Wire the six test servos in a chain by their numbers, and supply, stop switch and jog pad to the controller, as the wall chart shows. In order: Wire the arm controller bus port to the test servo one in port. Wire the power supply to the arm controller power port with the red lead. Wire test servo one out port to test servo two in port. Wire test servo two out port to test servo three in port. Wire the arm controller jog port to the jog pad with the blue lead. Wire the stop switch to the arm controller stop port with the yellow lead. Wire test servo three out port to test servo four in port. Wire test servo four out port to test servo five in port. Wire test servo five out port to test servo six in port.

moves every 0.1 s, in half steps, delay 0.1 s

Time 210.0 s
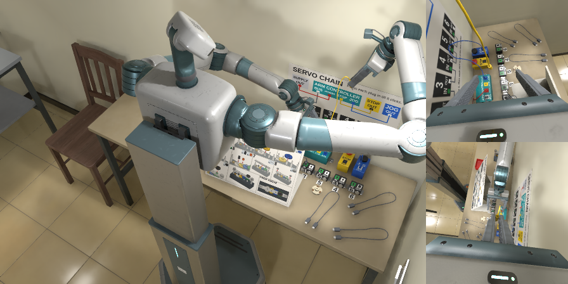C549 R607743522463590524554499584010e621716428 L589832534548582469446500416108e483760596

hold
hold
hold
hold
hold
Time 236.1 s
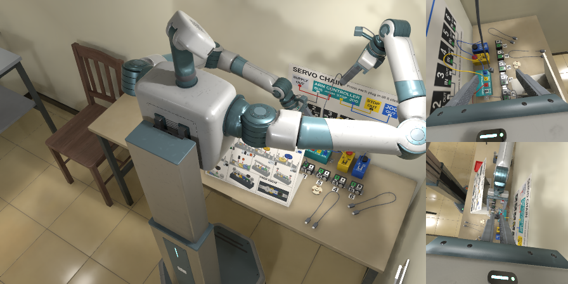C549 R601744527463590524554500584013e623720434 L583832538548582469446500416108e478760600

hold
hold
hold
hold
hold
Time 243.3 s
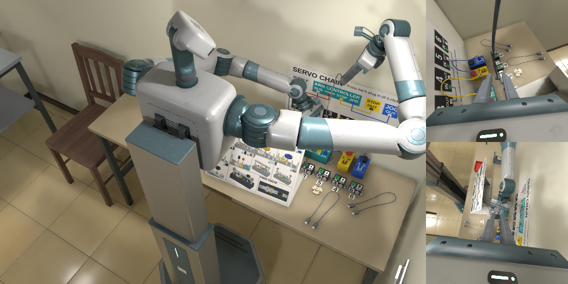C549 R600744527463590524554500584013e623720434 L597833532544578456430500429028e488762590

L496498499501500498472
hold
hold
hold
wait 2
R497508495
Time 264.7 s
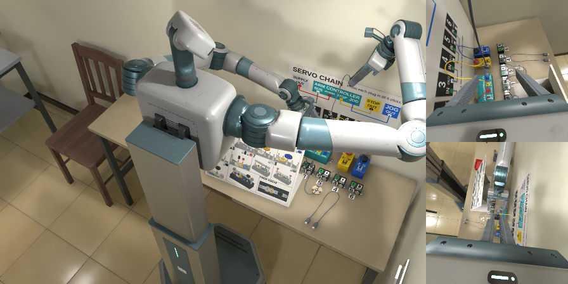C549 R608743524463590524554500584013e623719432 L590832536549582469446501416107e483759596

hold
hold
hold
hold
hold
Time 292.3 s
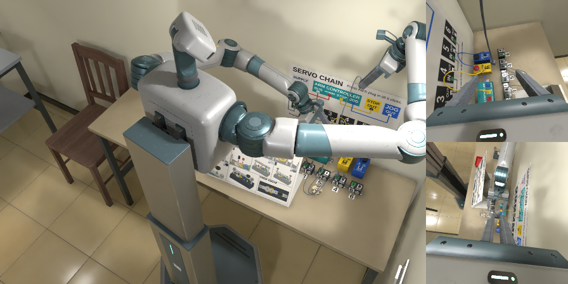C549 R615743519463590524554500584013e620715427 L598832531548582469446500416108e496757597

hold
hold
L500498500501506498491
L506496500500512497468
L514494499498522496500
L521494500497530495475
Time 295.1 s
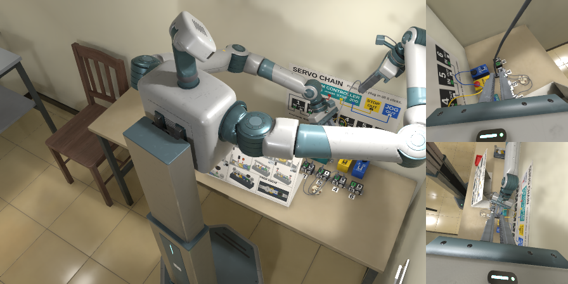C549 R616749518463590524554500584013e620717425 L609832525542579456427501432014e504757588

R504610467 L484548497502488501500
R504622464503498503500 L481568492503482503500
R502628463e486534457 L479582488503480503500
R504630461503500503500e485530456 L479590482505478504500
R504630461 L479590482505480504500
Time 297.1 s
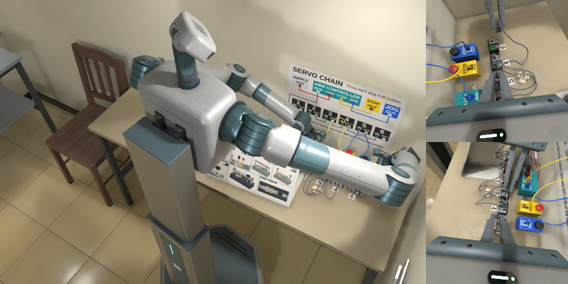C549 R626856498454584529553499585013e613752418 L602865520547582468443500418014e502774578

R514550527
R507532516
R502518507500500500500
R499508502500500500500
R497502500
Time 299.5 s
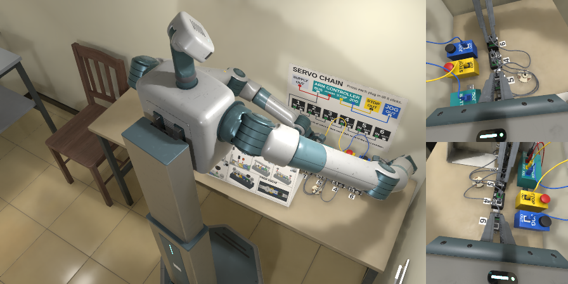C549 R629871503454583531553498585013e611766433 L602870519547583469443502418014e502777574

R498498499 L497502500
R498496499
L497500500
hold
hold
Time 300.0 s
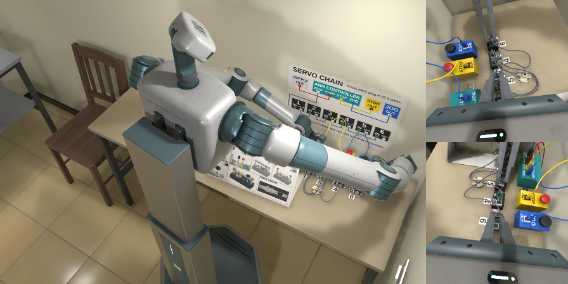C549 R629871503454583531552498585013e611766432 L602870519546583469443502418014e502777574

L497496500
L497492500
L497482500
L497474500
L497468500e507480511
L497470500
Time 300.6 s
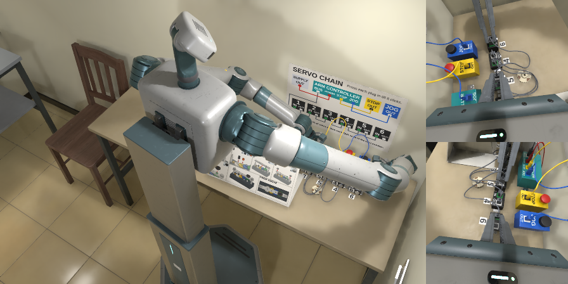C549 R629871503453583530552498585013e611765432 L602868519546583470443502418014e502776575

L496482499
hold
hold
hold
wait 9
L497498497500498500500
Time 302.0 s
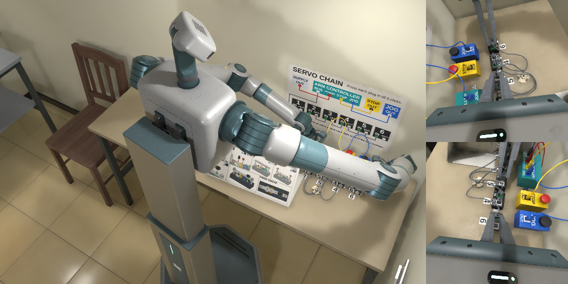C549 R629871503454583530552498585013e611765432 L602865519546583469442502418014e502774577

L497502497
L497506497499498502500
L497510500499498502500
L497512500
L496516499500498500500
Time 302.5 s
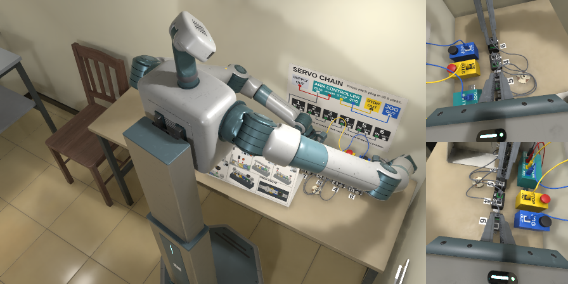C549 R629871503454583530552498585013e611765432 L602867519546583469444501417014e503774576

L496518499500498500500
L496520499
L498520499
L498520499
hold
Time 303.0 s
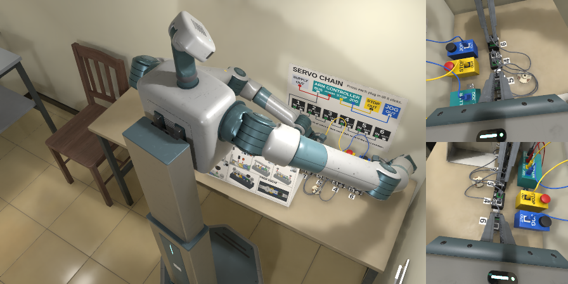C549 R629871503454584530553498585013e611765432 L602870519546583470444500417014e502777574

hold
L498508499
L497502497
L497498497
hold
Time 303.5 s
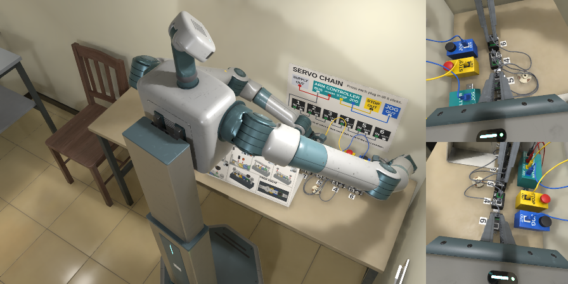C549 R629871503454583530552498585013e611766432 L602870519546583470444500417014e502777574

hold
L497496497
hold
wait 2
R498496499500500500514 L497496497500500500515
R498496499500500500509 L497496497500500500509
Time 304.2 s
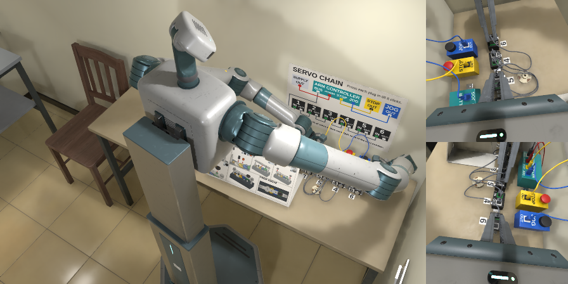C549 R629871503454583530552498585016e611765432 L602870519546584470444500417014e502777574

L497498500
hold
R494496500 L496496502
R497490500 L493492502
R500480497 L489482504
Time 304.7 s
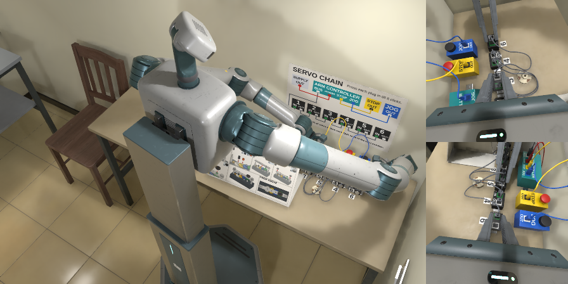C549 R629871502454583530552498585022e611765432 L602870519546584470444500417023e502776574

R505462494 L483468511
R506442492500500500504 L479450522500500500503
R503418490e514452468 L472430534e483458561
R499400486500500500509e515440458 L467412540498500499504e480444574
R487384484 L459396546
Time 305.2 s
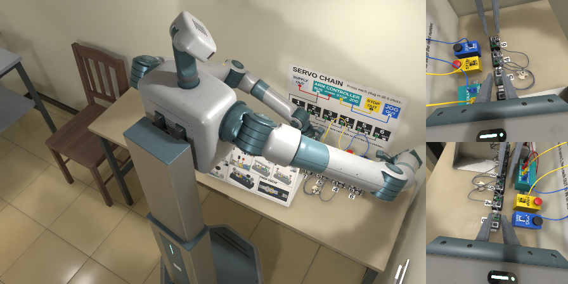C549 R631860501454583530552498585035e613760427 L599860524546584470445501417030e500772582

R476378485500500500509 L455388548500500500507
R466380487 L452380548
R461390488500500500505 L450380547499502502507
R464412490 L450380544e463420569
R471434494 L451386540499502502505e464420561
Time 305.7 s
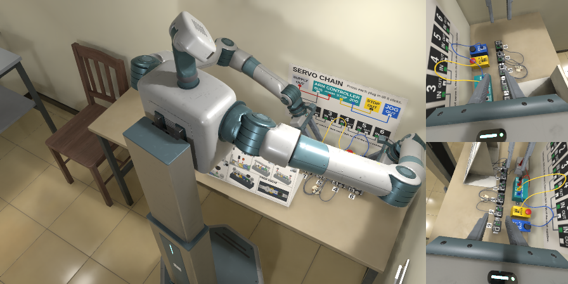C549 R625834498455584530553498585049e613743411 L589833535546583470445501417043e490754604

R481458497 L458400535e469430550
R488478498 L464420527e475444536
L473442519
L483460511
L489480507
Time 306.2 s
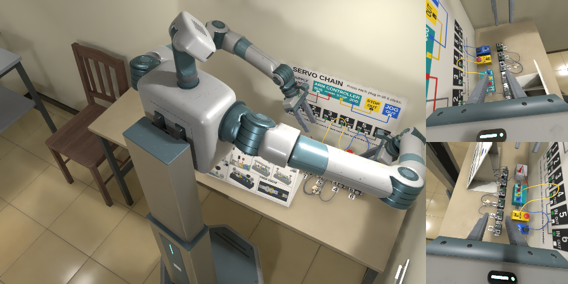C549 R623828498454584530553498585049e613741408 L582817541546583470444500417048e485743612

hold
hold
L496498499
hold
hold
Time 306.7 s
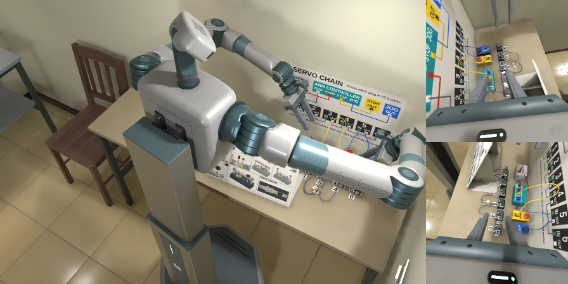C549 R623828498454584530553498585049e613741408 L582816542546584469444500417048e484742613

hold
hold
hold
hold
hold
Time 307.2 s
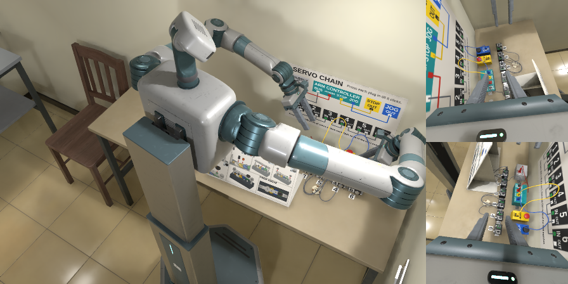C549 R623828498454584530553498585049e613741408 L581816542546584469444500417048e484742613

done
